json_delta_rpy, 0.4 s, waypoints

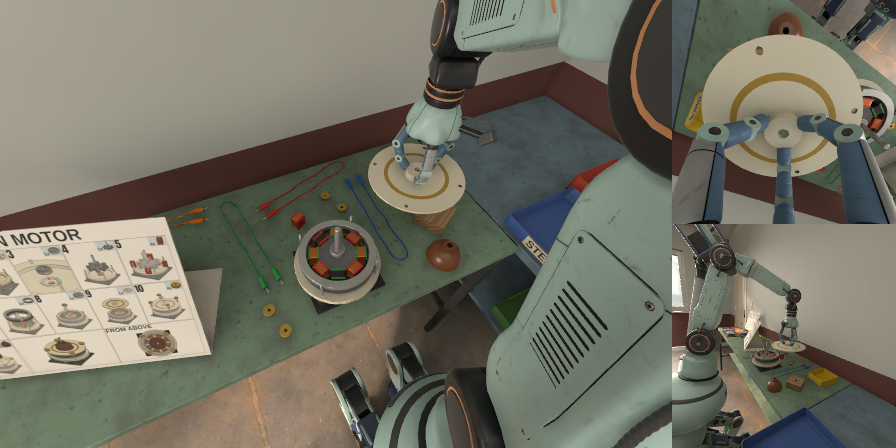R 356 -147 218, 0 2 -100, 1 100 2, 37, tips 0 -28 146, 22 13 146, -23 13 146. Base. Head -25 55. Camera 46 179 623, 52 -24 -82, -42 -91 0

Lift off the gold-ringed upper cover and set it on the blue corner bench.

{"arm": {"position": {"x": 26.8, "y": -148.0, "z": -2.1}, "rotation": {"roll": -0.6, "pitch": -0.1, "yaw": 0.0}, "grip": 0.16, "thumb": {"thumb_x": 0.0, "thumb_y": 12.6, "thumb_z": -4.6}, "index": {"index_x": -14.0, "index_y": -7.0, "index_z": -6.0}, "middle": {"middle_x": 16.0, "middle_y": -8.0, "middle_z": -7.0}}, "base": {"forward": -0.1, "left": 0.0, "turn_left": 0.0}, "head": {"pan": -0.2, "tilt": -0.1}}
